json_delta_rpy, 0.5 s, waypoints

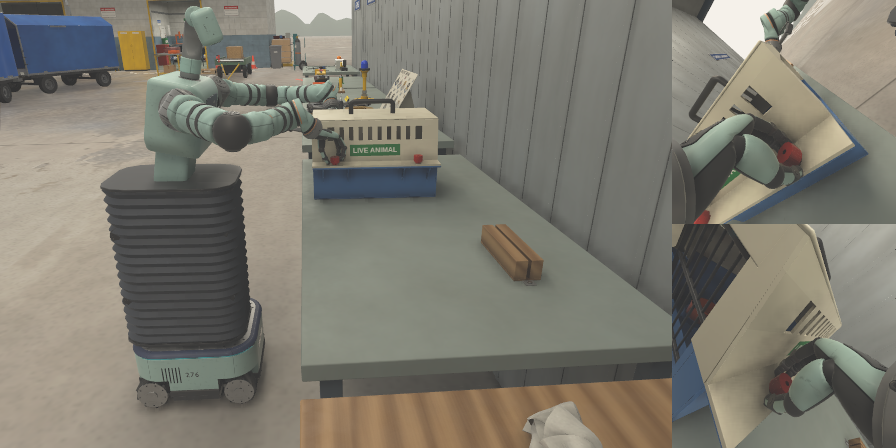R 527 -164 143, 20 9 -98, 88 43 22, 27, tips 11 17 104, 18 54 106, 3 57 106. L 540 170 143, 4 -22 -97, -18 96 -22, 28, tips 13 -21 104, 19 -62 106, 3 -62 105. Base. Camera 460 -1630 507, 4 93 -37, 100 -5 -2

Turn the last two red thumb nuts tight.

{"right": {"position": {"x": 1.2, "y": -2.4, "z": 1.7}, "rotation": {"roll": 0.7, "pitch": 0.0, "yaw": 48.4}, "grip": 0.40, "thumb": {"thumb_x": 1.4, "thumb_y": -0.5, "thumb_z": 0.5}, "index": {"index_x": -0.1, "index_y": 7.6, "index_z": 0.0}, "middle": {"middle_x": 1.0, "middle_y": 5.2, "middle_z": -0.9}}, "left": {"position": {"x": -2.9, "y": -2.4, "z": 0.8}, "rotation": {"roll": -0.6, "pitch": -0.2, "yaw": 50.5}, "grip": 0.38, "thumb": {"thumb_x": 0.0, "thumb_y": 2.8, "thumb_z": 0.0}, "index": {"index_x": -0.1, "index_y": -0.8, "index_z": 0.0}, "middle": {"middle_x": 0.0, "middle_y": 1.6, "middle_z": 0.0}}, "base": {"forward": 0.1, "left": 0.0, "turn_left": 0.0}}
